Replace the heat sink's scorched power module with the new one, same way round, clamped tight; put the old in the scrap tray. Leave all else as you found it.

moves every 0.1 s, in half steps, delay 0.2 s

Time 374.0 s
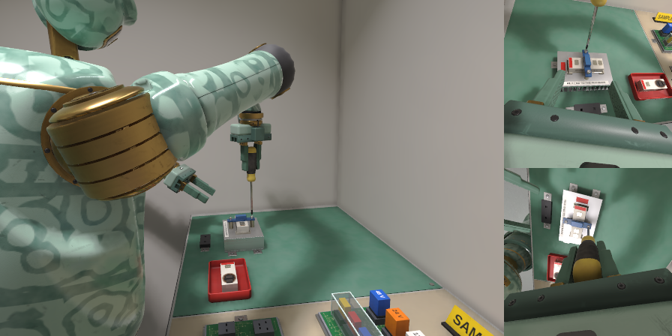C511 R500544465497600504561499579029e509486391 L468565466582556491489500401070e353528489

R499498498500384500500
R499500498500392500500
R499508498500432500500
R499516498500484500500
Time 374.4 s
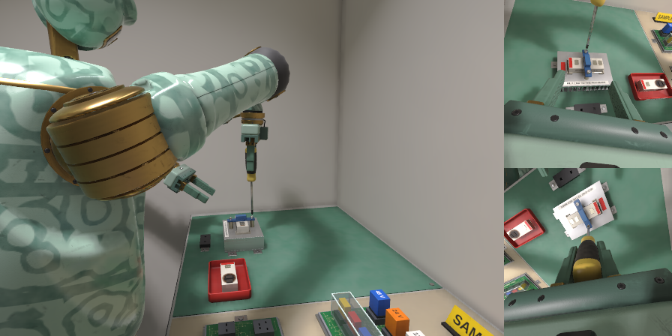C511 R500544465497600499481500598029e506487393 L468565466582556491489500401070e353528489

R500512500500544500500
R502504499500592500500
R500504500499612498500
R500504500499616498500
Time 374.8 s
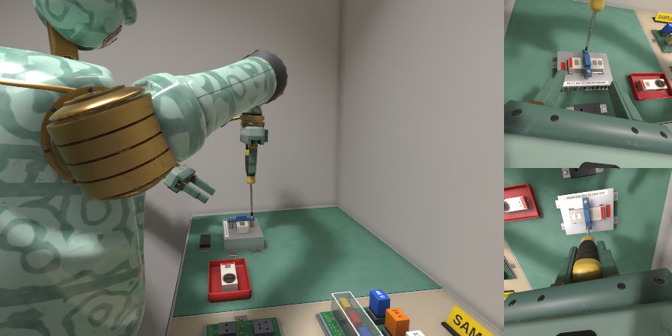C511 R500546465496600500494500600029e508488393 L468565466582556491489500401070e353528489

R500504500499618498500
R502504499500618500500
R500504500500616500500
R500504500499616498500
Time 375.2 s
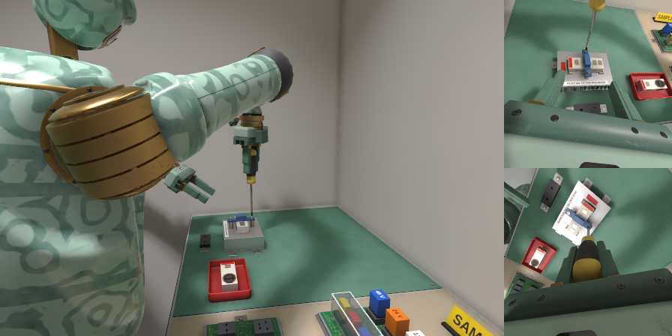C511 R500546465497600504572499569029e510487391 L468565466582556491489500401070e353528489

R500504500499618498500
R500504500499618498500
R500504500502618499500
R500504500502616499500
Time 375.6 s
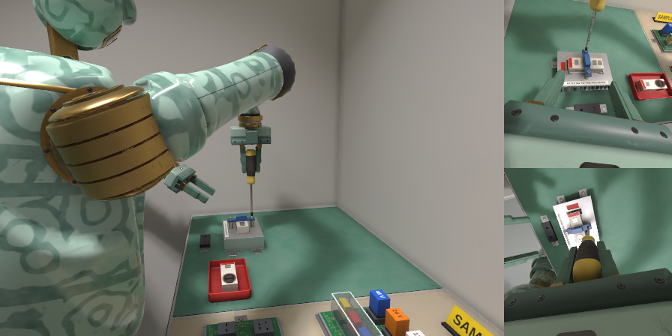C511 R500546465502600506598499479029e509486391 L468565466582556491489500401070e353528489

R500504500500616500500
R501504502499618498500
R500504500501618497500
R500504500502618499500
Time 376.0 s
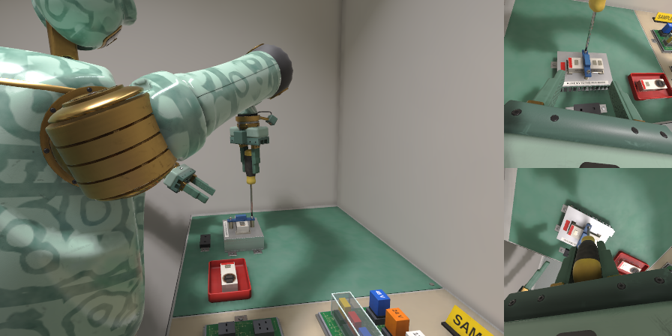C511 R500546465506600503547500412029e507486392 L468565466582556491489500401070e353528489

R502504499502618499500
R501504502502616499500
R501504502501616497500
R500504500501618497500
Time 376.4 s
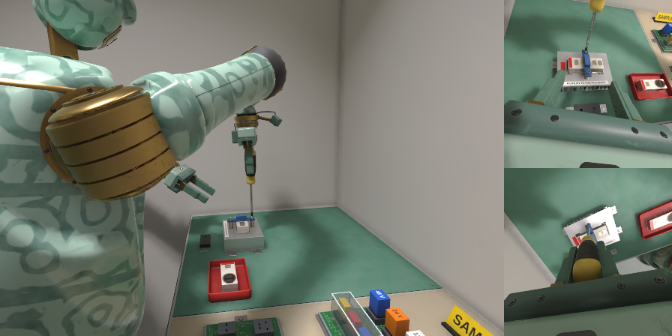C511 R500546465506600499463501407029e505486394 L468565466582556491489500401070e353528489

R502504499502618499500
R503502501502610499500
R501494502499570498500
R501486502499518498500
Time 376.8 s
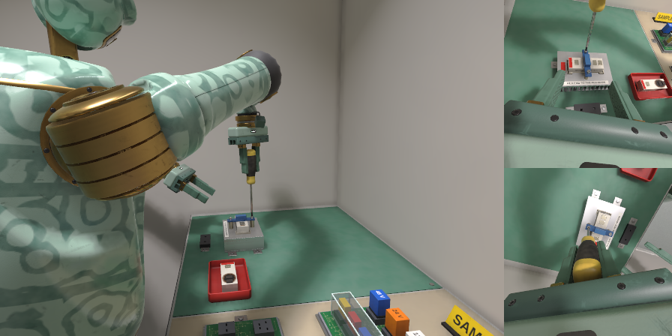C511 R500546465504600496409502458029e504488395 L468565466582556491489500401070e353528489

R500486500502456499500
R499492498503408501500
R501498497500390500500
R500498500500386500500
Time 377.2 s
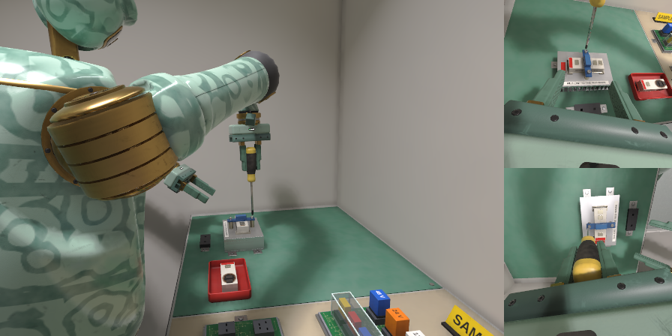C511 R500544465504600496411502454029e503486395 L468565466582556491489500401070e353528489

R500498500500384500500
R499498498500384500500
R499498498501386502500
R500498500501386502500
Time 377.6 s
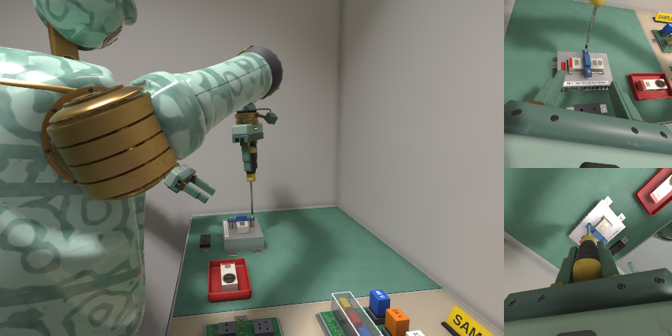C511 R500544465507600500478502402029e505485393 L468565466582556491489500401070e353528489

R500498500500386500500
R499498498500386500500
R499498498501384502500
R500500500501384502500
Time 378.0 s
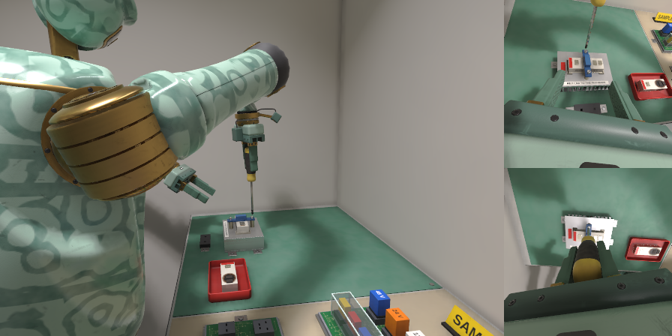C511 R500544465506600504560500420029e508484391 L468565466582556491489500401070e353528489

R500500500500386500500
R499498498500386500500
R499498498500384500500
R499498498501384502500
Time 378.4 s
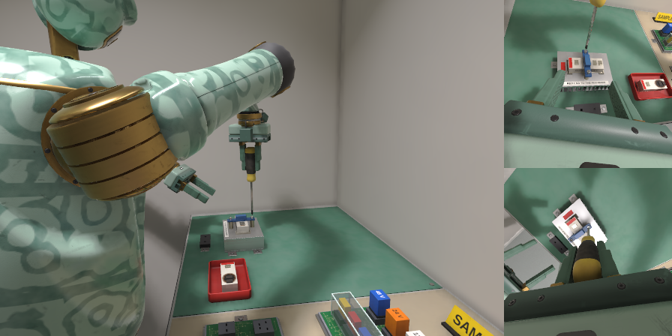C511 R500544465502600506600499493029e510485390 L468565466582556491489500401070e353528489

R499500498501384502500
R499498498500384500500
R499498498500384500500
R499498498500384500500
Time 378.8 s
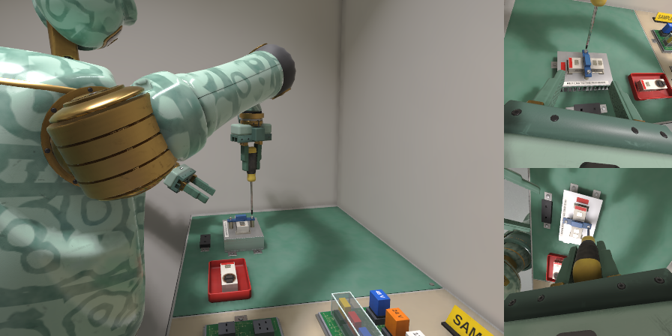C511 R500544465497600504569499572029e509486391 L468565466582556491489500401070e353528489

R499500498500386500500
R499500498500394500500
R500498500500432500500
R500498500500474500500
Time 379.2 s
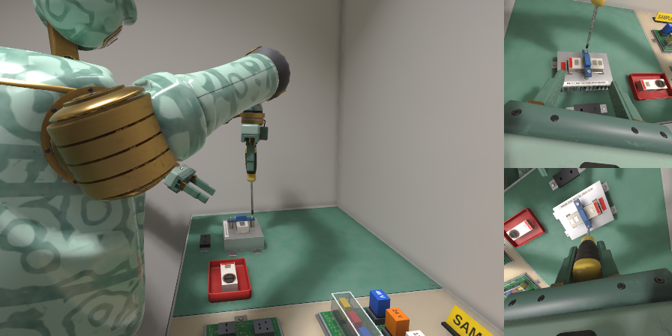C511 R500544465496600500491500600029e506487393 L468565466582556491489500401070e353528489

hold
hold
R496510498500504500500
R496518498500516500500
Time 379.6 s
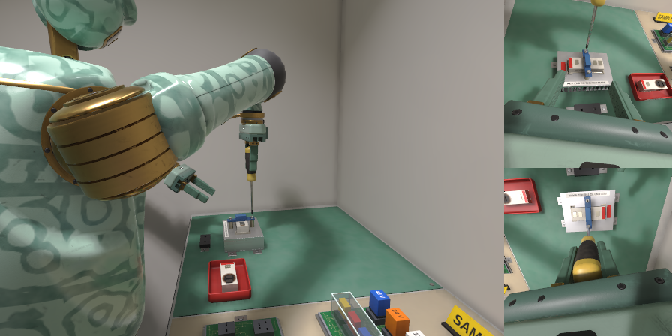C511 R500544465497600499470500595029e506487394 L468565466582556491489500401070e353528489

R499512498500554500500
R500506500500592500500
R500506500500610500500
R500506500499614498500
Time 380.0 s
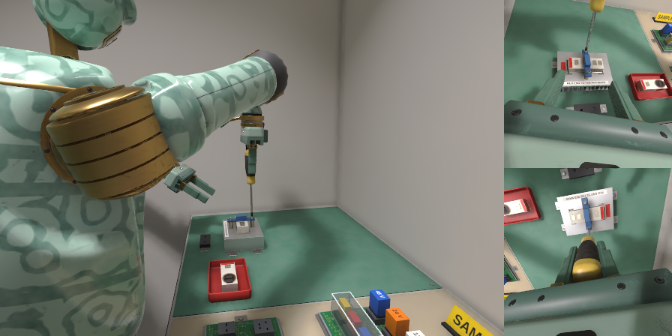C511 R499546465496600501508499600029e508488393 L468565466582556491489500401070e353528489

R500506500499614498500
R500506500500616500500
R502506499500616500500
R500506500500616500500
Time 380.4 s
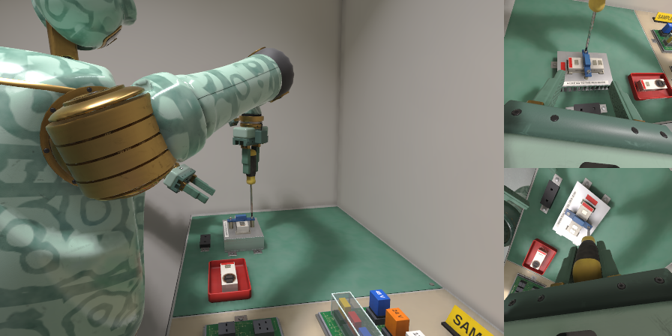C511 R499546465498600505581498559029e510487391 L468565466582556491489500401070e353528489

R500506500500616500500
R500506500500616500500
R500506500500616500500
R500506500500616500500
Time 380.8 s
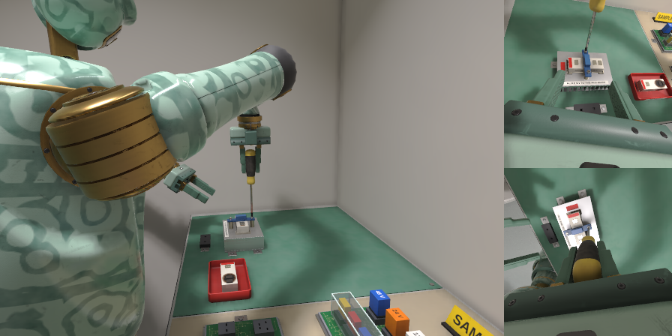C511 R500546465503600506597499477029e510486391 L468565466582556491489500401070e353528489

R500506500500614500500
R500506500500614500500
R500506500500616500500
R500506500500616500500
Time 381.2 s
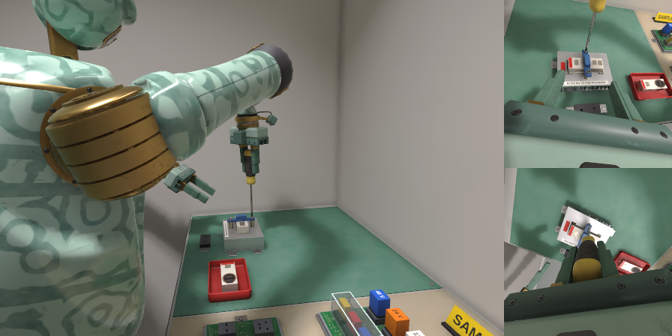C511 R500546465506600504556500417029e508486392 L468565466582556491489500401070e353528489

R500504500500616500500
R500504500500616500500
R500504500500616500500
R499504498499614498500
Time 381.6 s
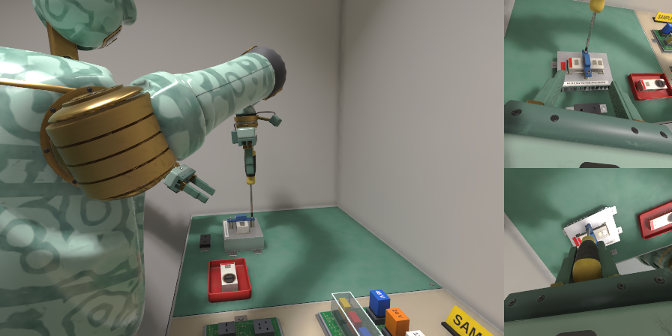C511 R500546465507600500472501404029e505487394 L468565466582556491489500401070e353528489

R499506498499616498500e499518505
R500504500500610500500
R500496500500570500500 L500500500
R500486500500516500500
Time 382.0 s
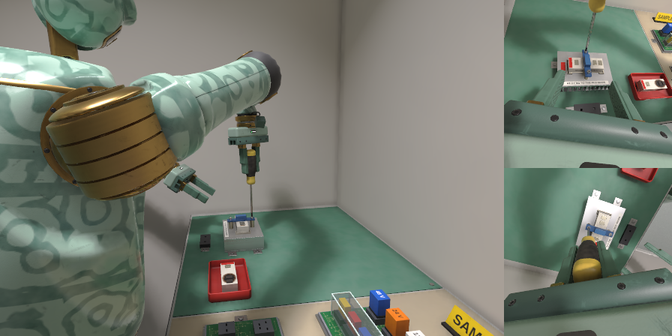C511 R500546465504600495406502466029e504489396 L468565466582556491489500401070e353528489

R499486498502456499500
R499492498502410499500
R502498499500390500500
R502498499498386501500
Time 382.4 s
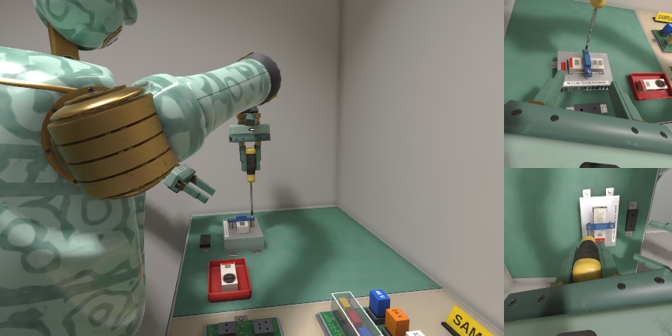C511 R500544465505600496411502454029e504487395 L468565466582556491489500401070e353528489

R500498500501384502500
R500498500501384502500
R499498498500386500500
R500498500500386500500
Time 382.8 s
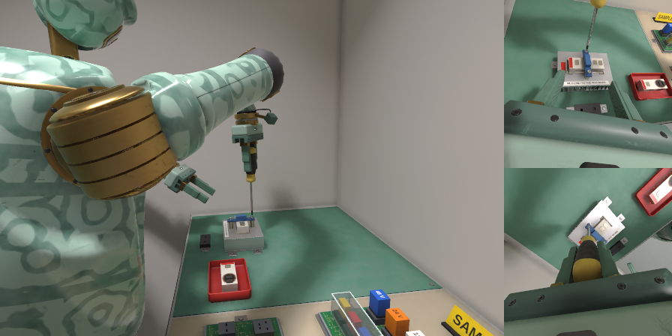C511 R500544465507600500478502402029e506486393 L468565466582556491489500401070e353528489

R500498500501384502500
R499500498501384502500
R499500498501386502500
R497498499500386500500
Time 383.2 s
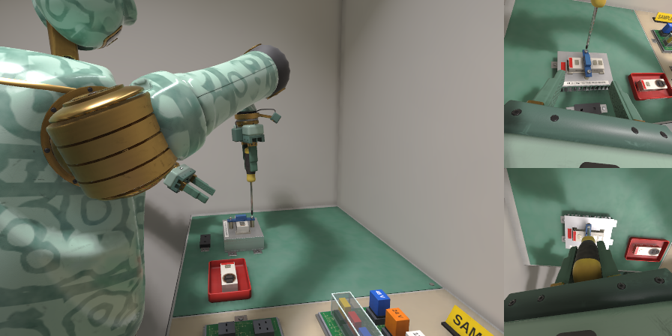C511 R500544465505600505568500427029e509485391 L468565466582556491489500401070e353528489

R498498501500386500500
R498498501501384502500
R499498498501384502500
R499498498501384502500
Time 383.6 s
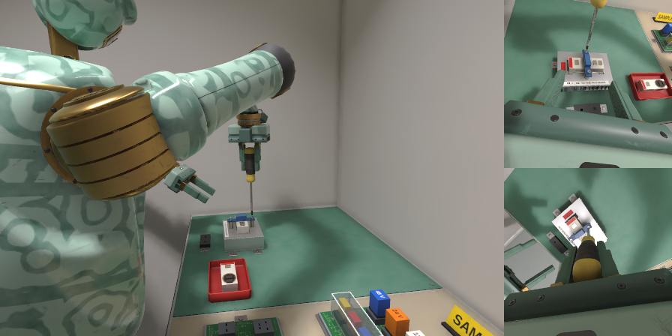C511 R500544465501600506600499505029e510486391 L468565466582556491489500401070e353528489

R499500498500384500500
R499500498500384500500
R499498498500384500500
R499498498501386502500
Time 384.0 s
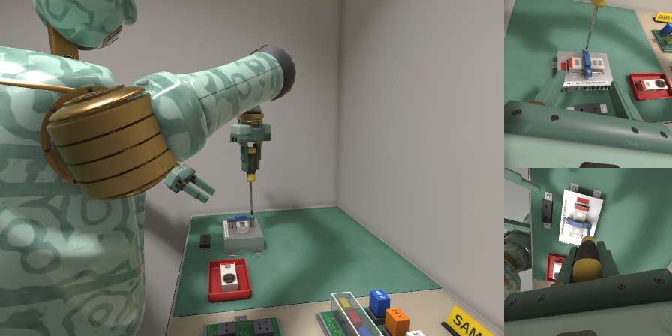C511 R500544465497600504560499580029e509487391 L468565466582556491489500401070e353528489

R499498498501384502500
R499500498500392500500
R499508498500432500500
R499516498500482500500
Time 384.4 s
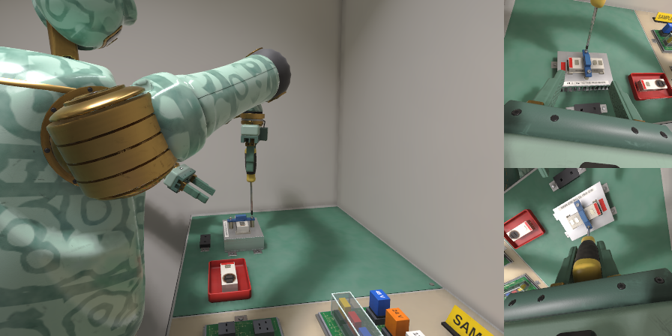C511 R500544465496600500490500600029e507487393 L468565466582556491489500401070e353528489

R502512499500544500500
R500504500499592498500
R500506500499614498500
R500506500499616498500
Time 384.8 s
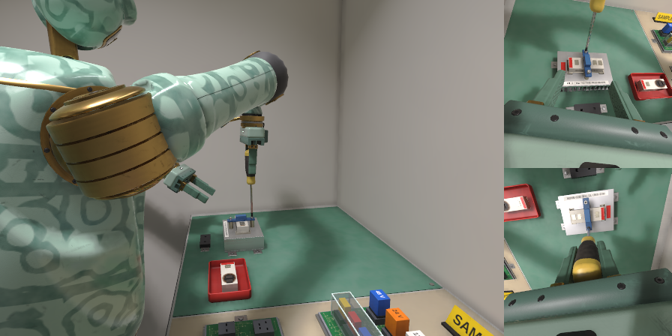C511 R499546465496600500494499600029e508488393 L468565466582556491489500401070e353528489

R502506499499618498500
R502506499499618498500
R502506499499616498500
R502506499499616498500
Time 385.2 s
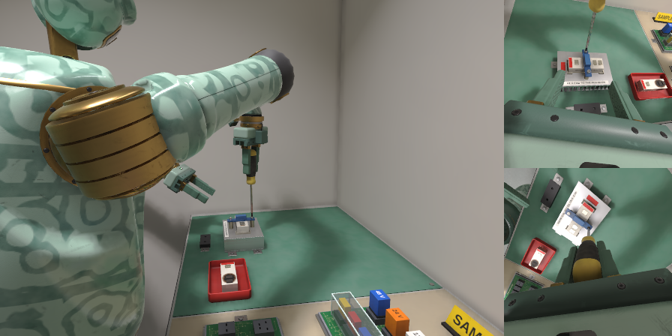C511 R499546465497600505572499569029e510487391 L468565466582556491489500401070e353528489

R502506499499618498500
R502504499499618498500
R502504499499618498500
R501504497499618498500
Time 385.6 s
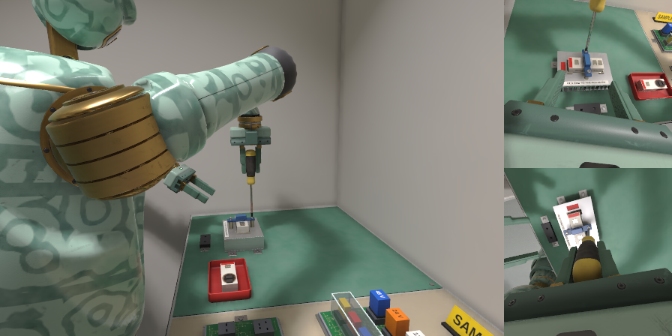C511 R500546465502600506599499490029e510486391 L468565466582556491489500401070e353528489

R499504498499616498500
R499504498500618500500
R501504497500618500500
R499504498500618500500
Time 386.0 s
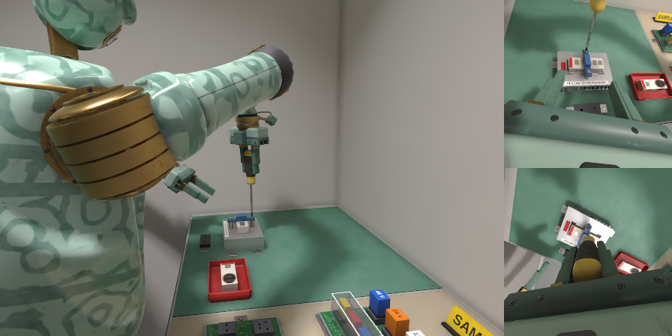C511 R500546465506600504557500418029e508486392 L468565466582556491489500401070e353528489

R499504498499616498500
R499504498499616498500
R500504500500618500500
R500504500500618500500
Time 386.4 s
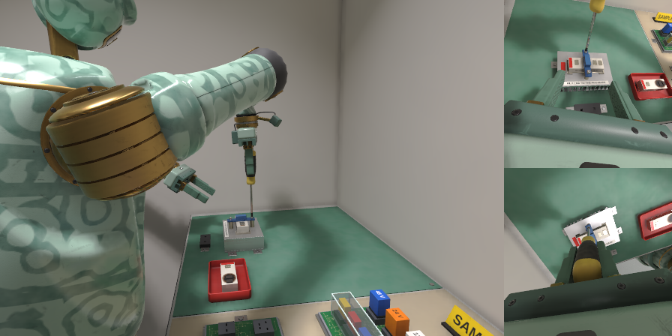C511 R500546465507600499474501403029e505487394 L468565466582556491489500401070e353528489

R499504498500618500500
R499504498502610499500
R500504500500568500500
R500504500500526500500
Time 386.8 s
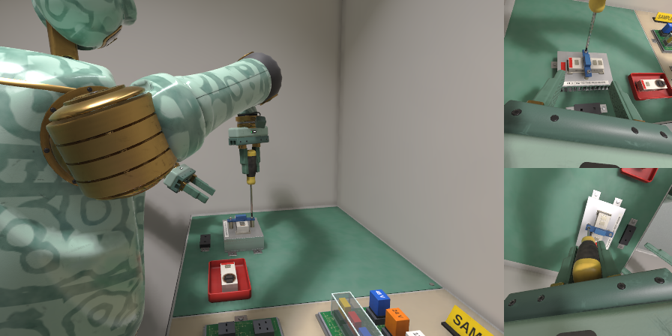C511 R500546465504600496409502458029e504488395 L468565466582556491489500401070e353528489

hold
hold
R500494500500506500500
R501486502500500500500
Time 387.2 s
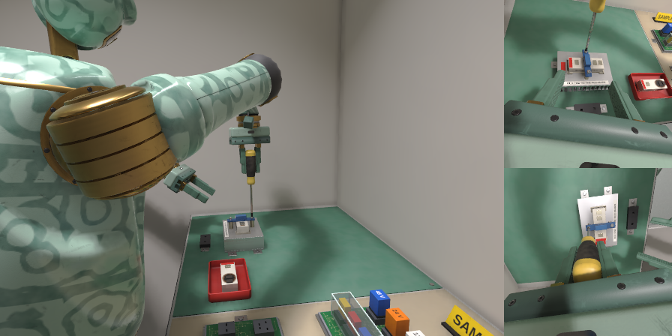C511 R500546465503600495403502477029e504489395 L468565466582556491489500401070e353528489

R500486500500458500500
R499494498500410500500
R500498500500388500500
R500498500501384502500
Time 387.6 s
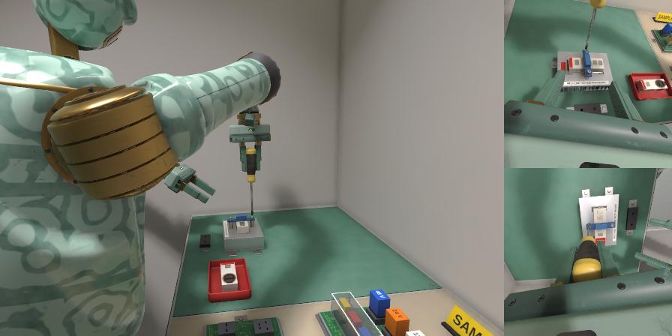C511 R500544465505600496415502448029e503487395 L468565466582556491489500401070e353528489

R500498500501384502500
R502498499501384502500
R499498498500384500500
R497498499500386500500
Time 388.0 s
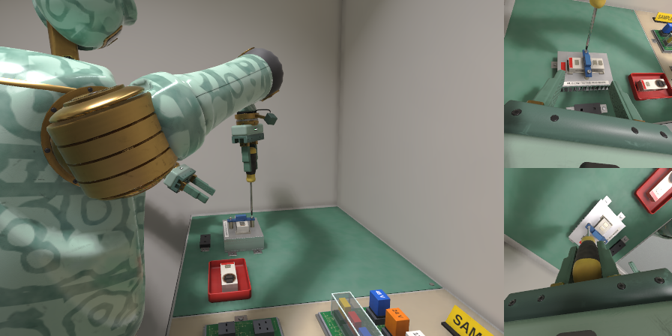C511 R500544465507600499475501403029e505486394 L468565466582556491489500401070e353528489

R500498500501384502500
R500498500501384502500
R499500498501384502500
R499500498501384502500
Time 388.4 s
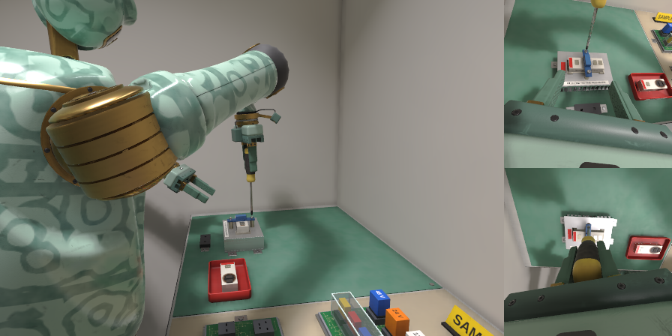C511 R500544465506600504558500419029e508485392 L468565466582556491489500401070e353528489

R500498500501384502500
R499498498500384500500
R499498498500384500500
R497498499501384502500
